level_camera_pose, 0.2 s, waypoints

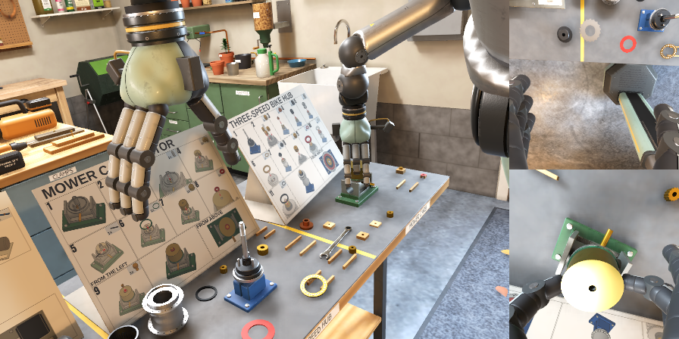R 229 452 1014, 3 100 1, -21 1 -98, 52, tips 0 -37 136, 23 78 145, 0 33 133, -23 78 145. L -100 175 425, 0 100 -1, 68 0 73, 126, tips 0 76 145, 23 -74 147, 0 -74 147, -23 -74 147. Base. Camera 535, -4 39 92, 99 11 0
R557613503503600501479501402052t500500500i500500500m500500500r500500500 L475544356500600499568500573126t500500500i500500500m500500500r500500500 B500500500

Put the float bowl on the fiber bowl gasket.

R557613503503600501479501402054t500499501i500501500m500501502
